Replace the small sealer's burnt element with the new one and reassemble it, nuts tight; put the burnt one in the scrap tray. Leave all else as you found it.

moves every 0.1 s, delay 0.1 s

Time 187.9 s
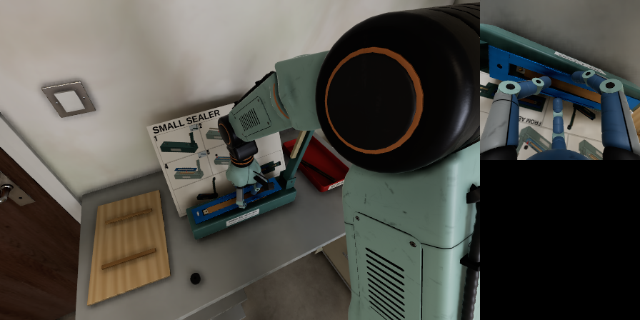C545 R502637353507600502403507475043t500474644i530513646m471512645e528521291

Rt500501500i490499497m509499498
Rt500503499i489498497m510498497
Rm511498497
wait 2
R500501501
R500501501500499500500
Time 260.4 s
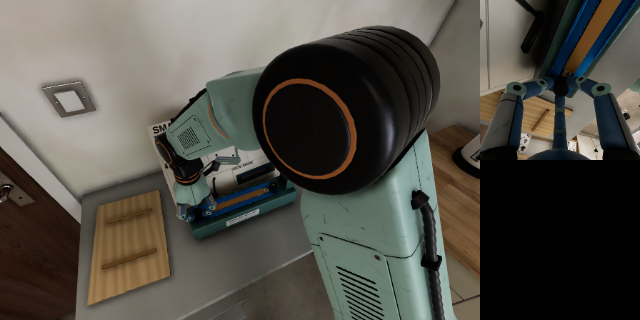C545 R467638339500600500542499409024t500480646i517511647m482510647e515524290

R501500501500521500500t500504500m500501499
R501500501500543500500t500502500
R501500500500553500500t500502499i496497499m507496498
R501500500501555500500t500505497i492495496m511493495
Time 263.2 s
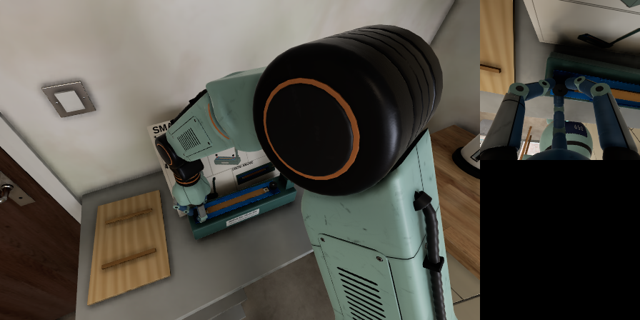C545 R467639339500600500600500498019t500483646i515509646m483507647e516524290

R500499501500531500500i492495496m512494494
R500499501500511500500
hold
hold
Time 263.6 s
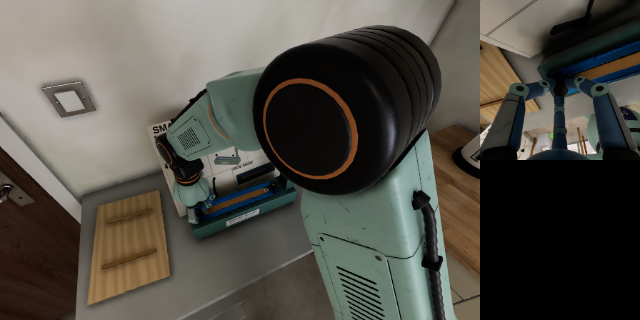C545 R467639339500600500587500451019t500484646i516509646m483508647e516524290

Rt500504498i496498498m506496497
Rt500499500i499500500m500499500
Rt500498500i502501500m498501500
Rt500496500i504502500m497502500
hold
Rt500497500i501501500
Rt500498500m499501500
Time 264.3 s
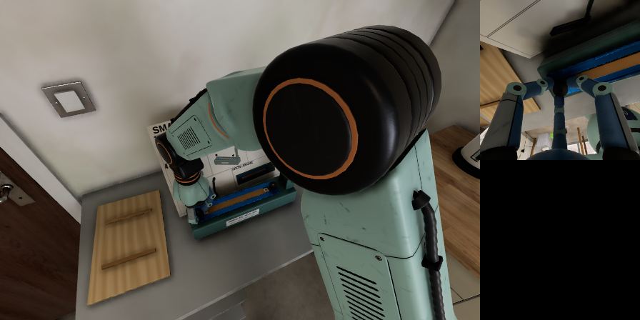C545 R467638339500600500587500451027t500480646i519511646m480510647e515524290

Rt500498500i501500500
R500500500500488500500
R500500499500466500500m500501500
R500500499500451500500t500499501i501501501
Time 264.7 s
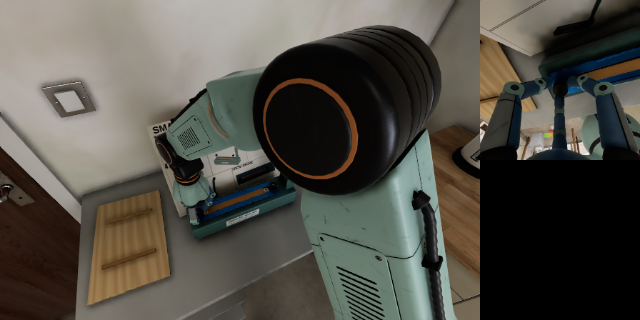C545 R467638339500600500594500465030t500477646i520511646m479511647e515524290

R500500500500447500500
R500500500500446500500
R500500500500446500500
R501499499500446500500
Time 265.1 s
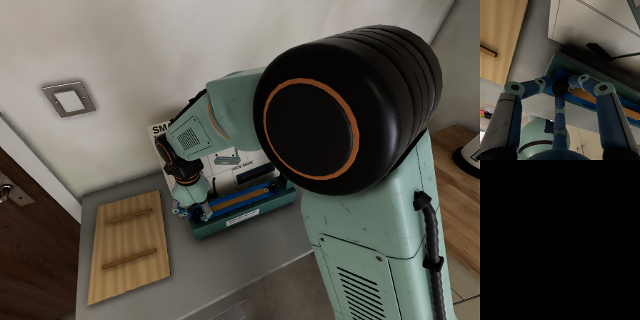C545 R467638339500600500590500544032t500476647i521512647m479512647e516524290

R501500499500447500500
R500500500500446500500
R500500500500446500500
R500500500500447500500
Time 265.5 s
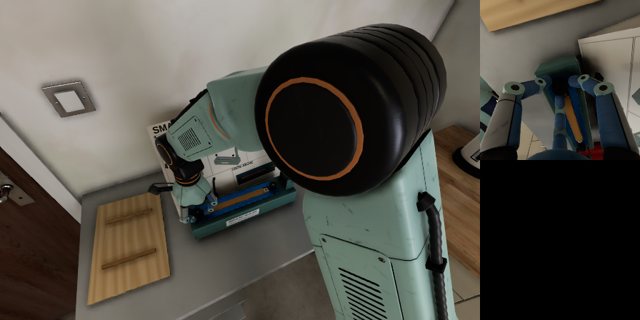C545 R467638339500600501530499596031t500476647i521512647m479511647e516523289

R501500500500447500500m500501500
R501500500500447499500
R500500501500447499500
R500500501499446500500
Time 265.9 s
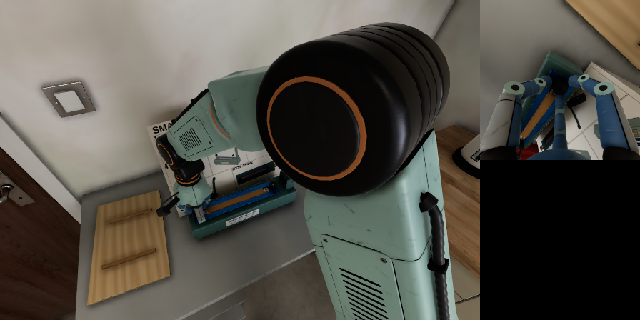C545 R467638339500600501450499587032t500476647i521512647m479512647e516523289

R500500500499447500500
R500500500500446500500
R500500500500446500500
R500500501500446500500
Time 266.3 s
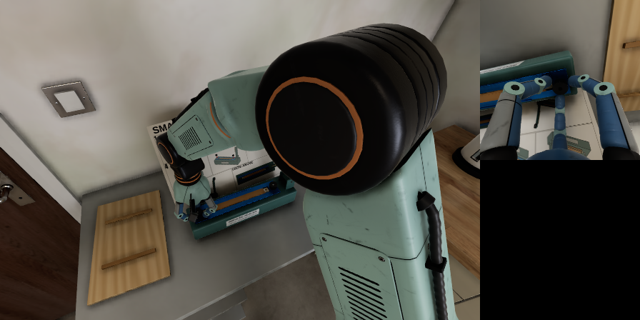C545 R467638339500600500403500523032t500476647i521512647m479512647e516523289

R500500501500447500500
R500500500500446500500
R500500500500446500500
R500500500500447500500
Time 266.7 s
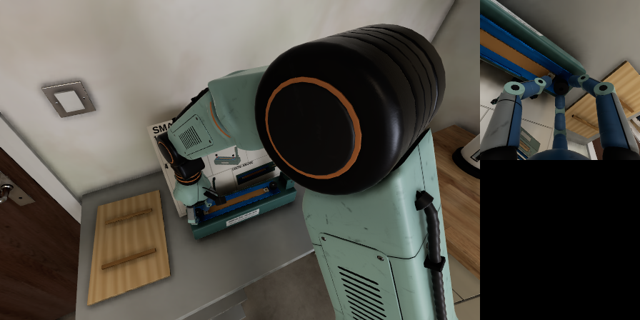C545 R468638339500600499417499444032t500476647i521512647m479512647e516524290

R500500500500446500500
R499500500500446500500
R499500500500446500500
R500500500500446500500t500506500i495497500m505497500
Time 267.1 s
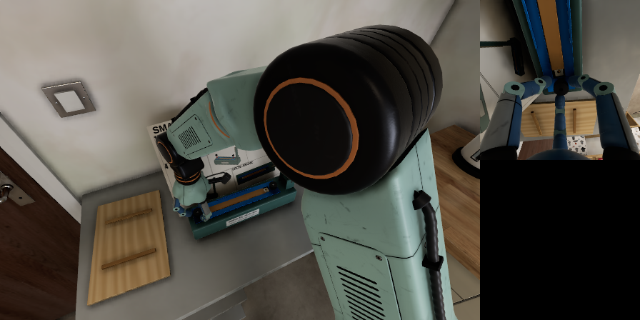C545 R467638339500600499484499401032t500476647i521512647m479512647e516524290

R500500500500446500500
R500500500500458500500t500506500i495497500m505497500
R500500500500480500500t500506499i495497499m501500499
R500500500500508500500t500506499i499499499m501500499
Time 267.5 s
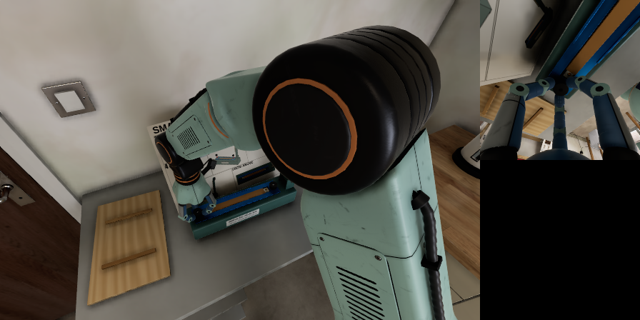C545 R467638339501600500549499413022t500482647i517510647m482509648e515524290

R500500501500534500500t500503499i496497498m506498498
R501500500500549500500t500505497i491495496m511494496
R501500500501553500500t500508495i486493493m514491493
R501500500501555500500
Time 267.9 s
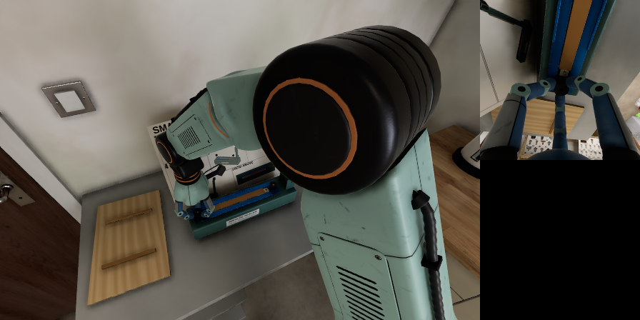C545 R467638339500600499499499400020t500484647i517509647m483510647e516524290

R501500500500554500500
R500500500500553500500m512493494
R500500500500554500500
R500499500500555500500i486495494
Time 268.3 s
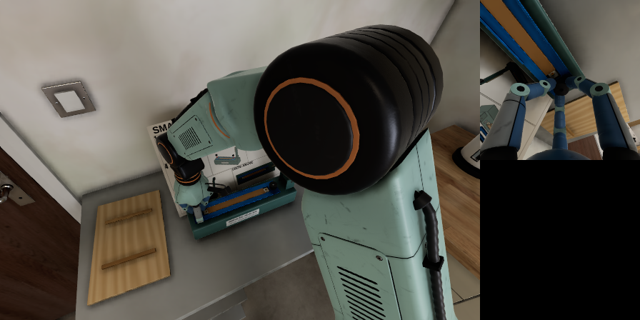C545 R468639339500600500426500433019t500484646i517509647m484509647e516524290

R500500500500554500500
R500500500500553500500
R500499500500554500500
R499500500500554500500
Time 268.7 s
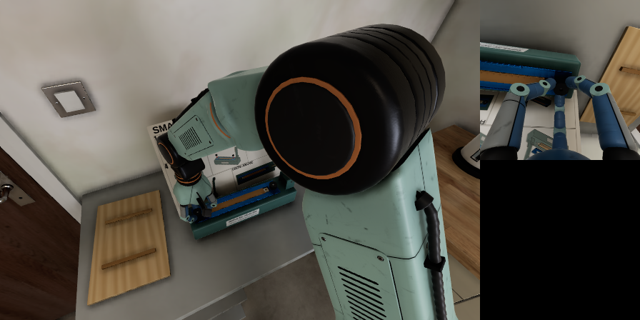C545 R468639339500600500400500509019t500484646i517509647m484508647e516523290

R499500500501554500500
R499500501501553500500
R499500501500553500500
R499499501500554500500
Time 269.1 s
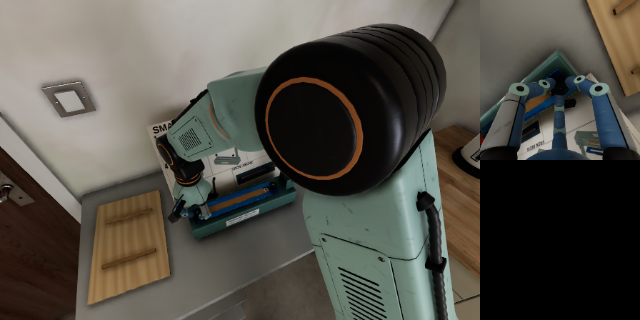C545 R468639339500600500439500579019t500483646i516508647m484508647e516523290

R499500501500553500500
R499500501500554500500
R500500501501555500500
R500500501501553500500
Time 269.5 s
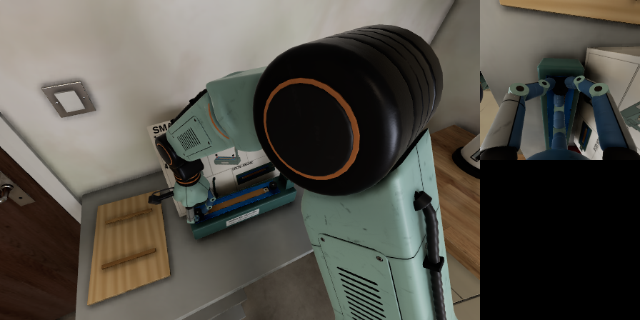C545 R467639339500600500517500599019t500483646i516508647m484507647e516524290

R499499501500553500500
R500500502500554500500
R500500502501554500500
R500500501501554500500
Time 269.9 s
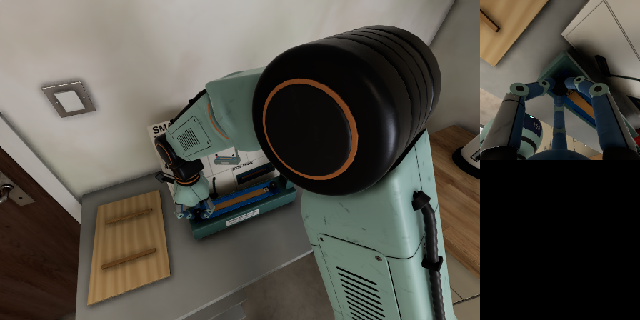C545 R467639339501600500584500555019t500483646i515508647m483507647e515524290

R500500501500553500500
R500500501500554500500
R500500501501553500500
R500500501501541500500
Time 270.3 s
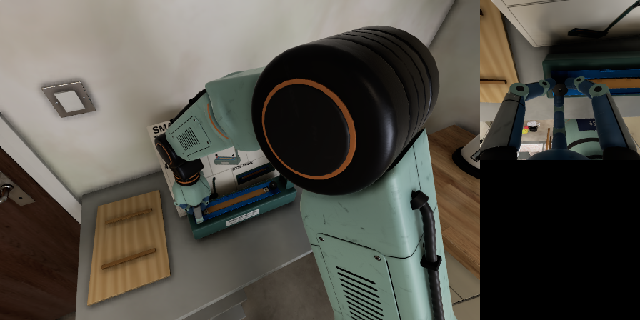C545 R467639339501600500597499476019t500483646i515509647m483508647e515524290

R500499501500520500500
Rm514495494
hold
hold
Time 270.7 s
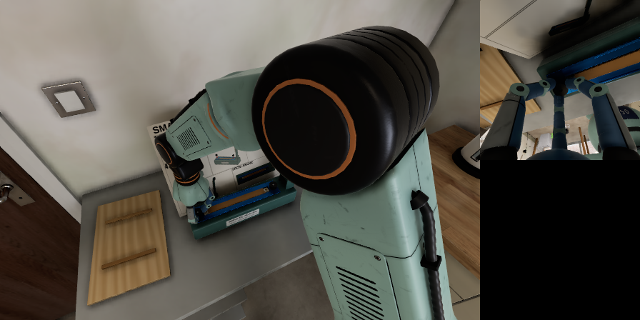C545 R467639339501600500587499450019t500484646i515510647m483508647e515524290

Rt500504498i494497497m507497497
R500499500500496500500t500499500i500499500m500499500
R500499500500477500500t500498500i502501500m498501500
R500499500500457500500t500496500i503502500m497502500
R500499500500447500500t500495500i505502499m497504499
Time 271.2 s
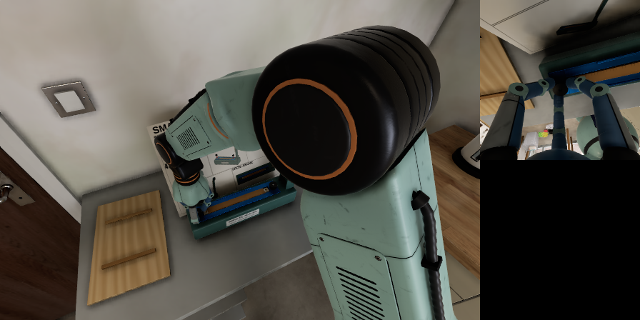C545 R467638339501600500596499472023t500482646i516511647m480508647e515524290

R500500499500446500500
R500500499500447500500t500497500m500502499
R501500500499446500500
R501500500499446500500m501500500
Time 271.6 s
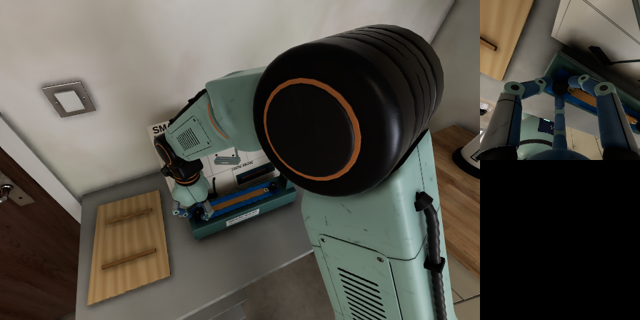C545 R467638339500600501586499551032t500477646i521512646m479512646e516523289

R500501500500446500500
R500500499500446500500
R500500499499445500500
R501500500499447500500
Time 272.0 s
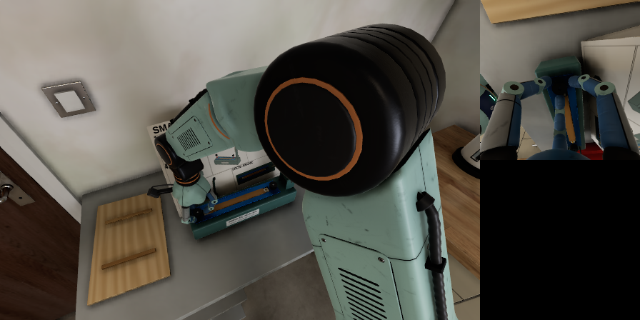C545 R467638339500600500520500598032t500476646i521512646m479512646e516523289

R501500501500447500500
R500500501500446500500
R500500500500446500500
R500500500500447500500
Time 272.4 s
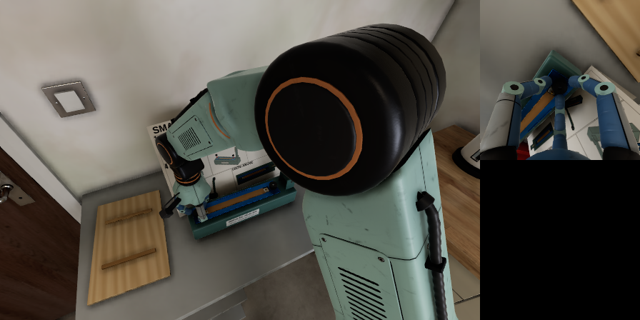C545 R467638339500600500442500581032t500476646i521512646m479512646e516523289

R501500500500446500500
R501500500500445500500
R500500501500446500500
R500500501500447500500
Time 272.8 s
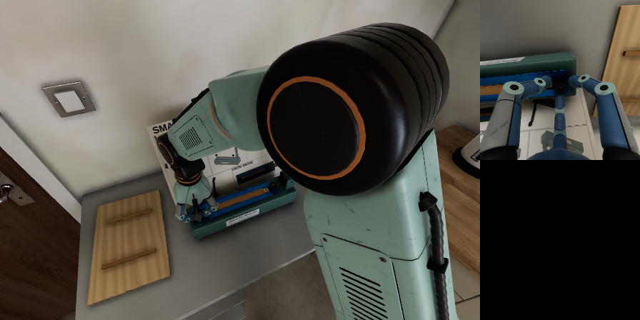C545 R468638339499600500401499513032t500476646i521512646m479512646e516523289

R500500500500446499500
R500500500500447499500
R499500500500446500500
R499500501500446500500
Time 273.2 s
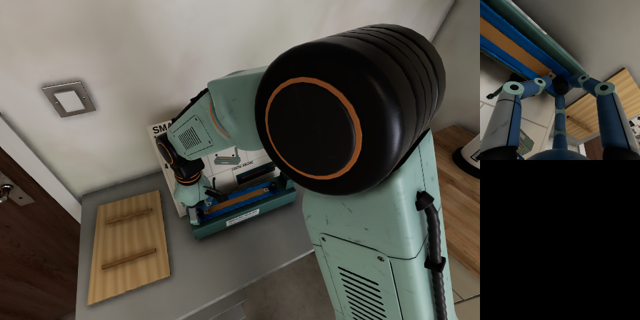C545 R468638339500600500423500436032t500476646i521512646m479512646e516523290

R500500500500446500500
R500500500500446500500
R500500500500446500500t500504500i497498500m504498500
R499500500500445500500
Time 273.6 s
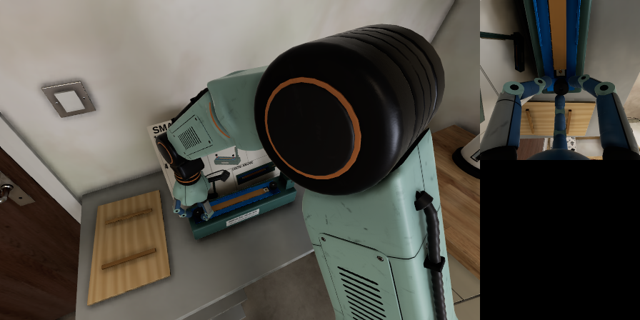C545 R467638339500600500495500400031t500477646i521512646m479512646e516524290

R499500500500450500500t500504500i497498500m504498500
R500500500500469500500t500504500i496498500m504498500
R501500500500493500500t500504500i496498500m500501500
R501500500500521500500t500504500i496498500
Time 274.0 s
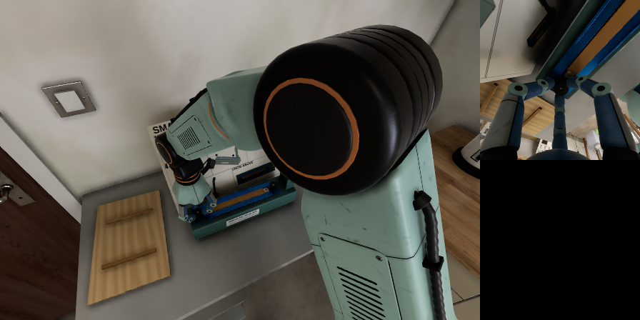C545 R467638339500600500551500414023t500482646i517510646m482509647e516524290

R500500500500544500500t500500499i499499500m503499499
R500500500500553500500t500503499i495498498m508495497
R500500500500553500500t500506497i490496495m511492495
R500500500500554500500t500508497i487496494m512492494
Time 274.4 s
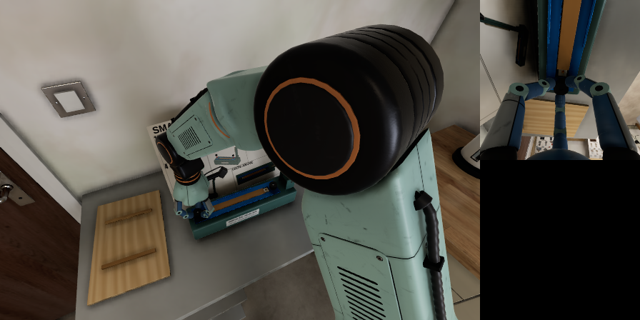C545 R467638339500600500489500401021t500483646i517508647m483510647e516524290

R500500500500554500500i487497494
R500500500500553500500
R500500500500553500500m510492495
R500500500500555500500
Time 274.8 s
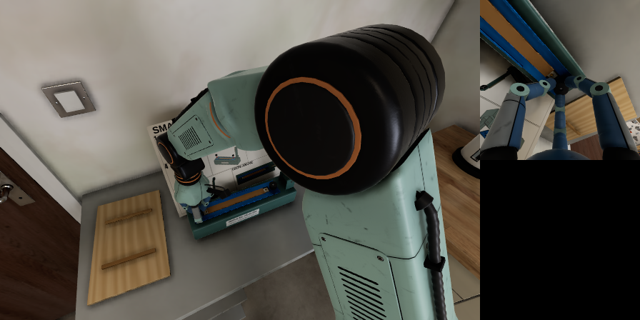C545 R468638339500600500420500440019t500484646i517508646m484509646e516524290

R499500500500554500500i487498495
R499500500500554500500
R499500501500553500500
R499500501500554500500i486499494
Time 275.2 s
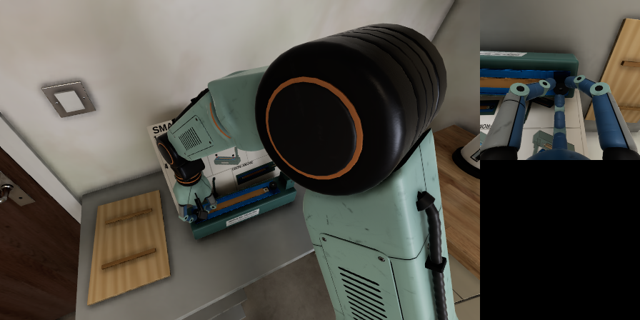C545 R468638339500600500402500518019t500484646i517508646m484509647e516523290

R499500501500555500500
R499500501501554500500
R499500501501553500500
R499500502500554500500
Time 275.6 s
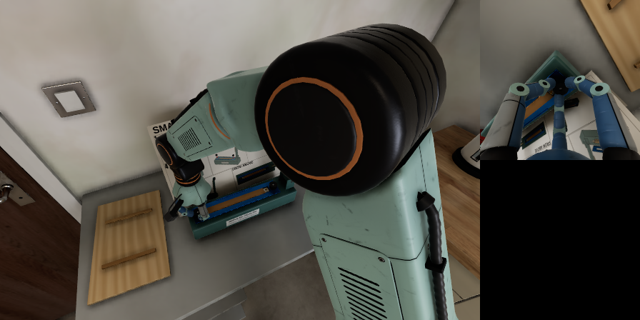C545 R467638338500600500446500584019t500483646i516508646m483508647e516523290

R500500502500554501500
R500500502501553500500
R500500502500553500500
R500500502500553500500
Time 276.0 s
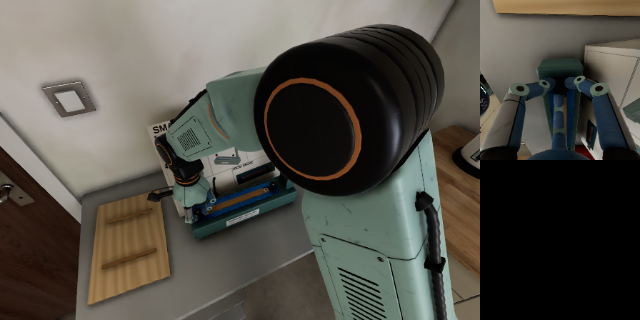C545 R467638339500600500526500597019t500483646i516508646m483507647e516523290

R501500501501554500500t500508496i488499495m512495494
R501500501501553500500
R501500501500553500500
R501500501500554500500
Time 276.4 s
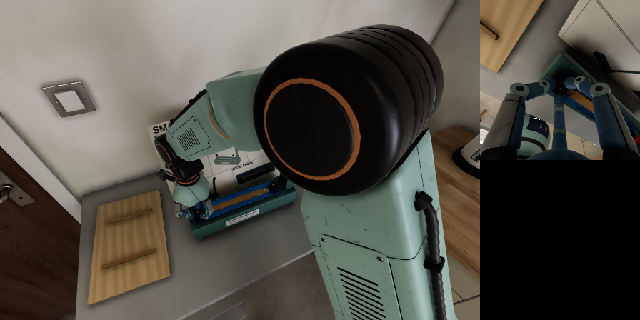C545 R467639339500600500588500547019t500483646i516508646m483508647e516524290

R501500501500555500500
R501500501500553500500
R501500501501550500500
R501500500501531500500
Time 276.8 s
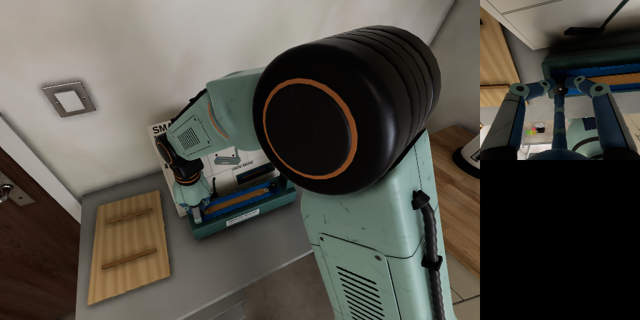C545 R467639339500600500595500467019t500484646i515508646m483509647e516524290

R501500500500510500500
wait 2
R500499500t500504499i494500498m506497498
Rt500499500i499500500m501500500
Rt500498500i502501500m498501500
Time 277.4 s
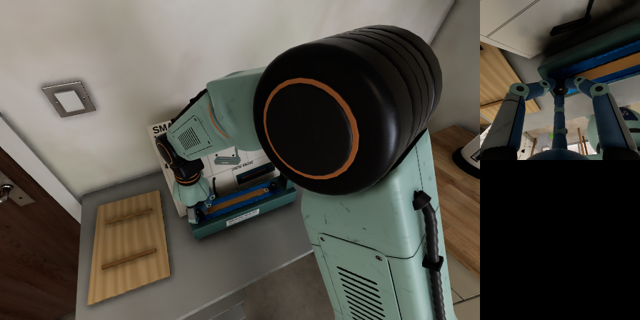C545 R467638339500600500587500451020t500484646i516509646m482509647e516524290

Rt500496500i503502500m497502500
Rm497502500
Rm498501500
Rt500497500i502501500
Rm500501499
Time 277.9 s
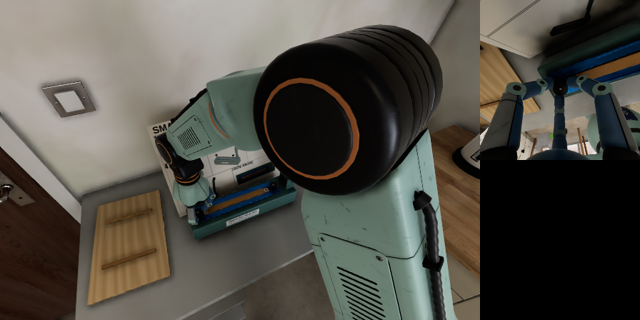C545 R467638339500600500587500451028t500479646i519511646m479511647e516524290

R500500500500489500500i501501500
R500500500500469500500t500499500
R500500499500456500500
R500500499500453500500
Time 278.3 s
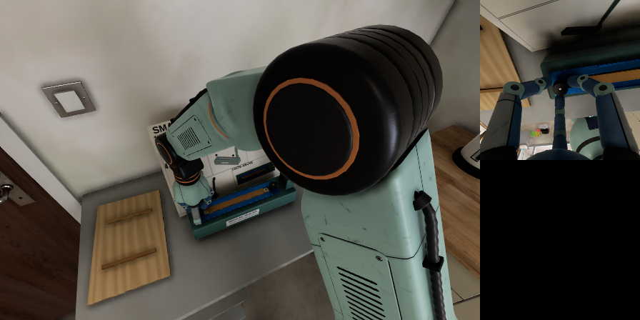C545 R467638339500600500598500480031t500477646i520512646m479512646e516524290

R500499500500451500500
R500500500500451500500
R500500500500451500500
R501500500500452500500
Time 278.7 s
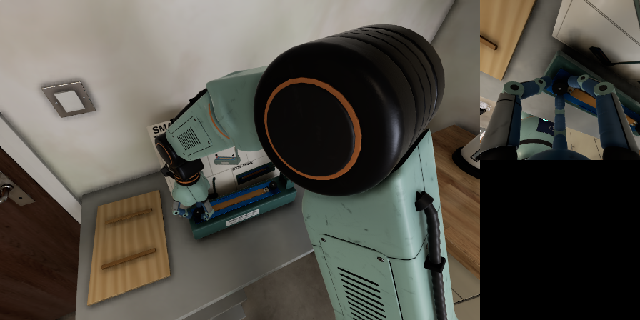C545 R467638339500600500585500552031t500477646i520512646m479512646e516523289

R501500500500452500500
R500500500500451500500
R500500500500452500500
R500500500500452500500
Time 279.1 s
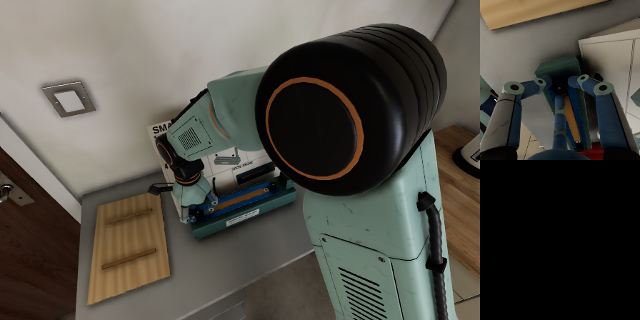C545 R467638339500600501529500596031t500477646i520512646m479512646e516523289

R501500500500451499500
R501500500500451499500
R500500500499452500500t500504500i496498500m504498500
R500500500499451500500
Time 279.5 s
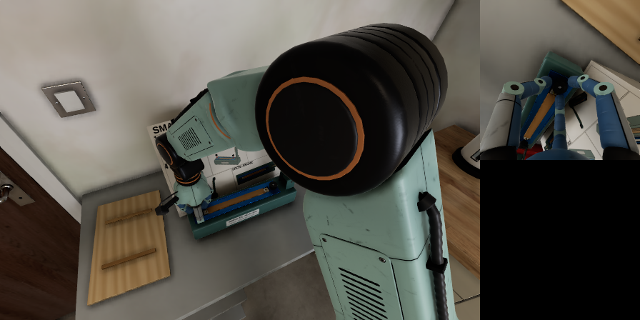C545 R468638339500600500456500590031t500477646i520512646m479512646e516523289

R500500500500463500500t500504500i496498500
R500500500500483500500t500504500i496497500m504498500
R500500500500496500500t500499500i501500500
Rt500499500i501500500m504498500
